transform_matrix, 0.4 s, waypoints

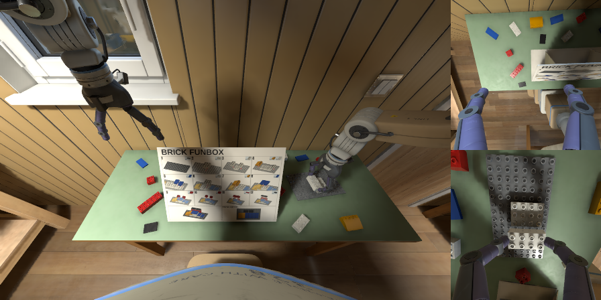R 423 -382 63, 0 0 -100, -99 -16 0, 57, tips 0 -36 146, 0 38 146. L 400 253 344, 0 0 -100, 0 -100 0, 126, tips 0 75 146, 0 -74 147. Base. Head 0 48. Camera 98 -1 623, 67 0 -75, 0 -100 0
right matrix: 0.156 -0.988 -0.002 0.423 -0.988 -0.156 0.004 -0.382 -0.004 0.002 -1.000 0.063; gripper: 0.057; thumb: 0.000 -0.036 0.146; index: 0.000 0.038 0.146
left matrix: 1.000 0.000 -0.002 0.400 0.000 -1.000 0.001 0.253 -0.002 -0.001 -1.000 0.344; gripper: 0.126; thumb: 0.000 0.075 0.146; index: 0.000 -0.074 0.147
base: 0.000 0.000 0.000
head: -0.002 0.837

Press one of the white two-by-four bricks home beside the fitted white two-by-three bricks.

right matrix: 0.151 -0.988 -0.002 0.422 -0.988 -0.151 0.005 -0.382 -0.005 0.001 -1.000 0.054; gripper: 0.042; thumb: 0.000 -0.009 0.138; index: 0.000 -0.002 0.134
left matrix: 1.000 0.000 -0.001 0.400 0.000 -1.000 0.001 0.252 -0.001 -0.001 -1.000 0.344
head: -0.002 0.839
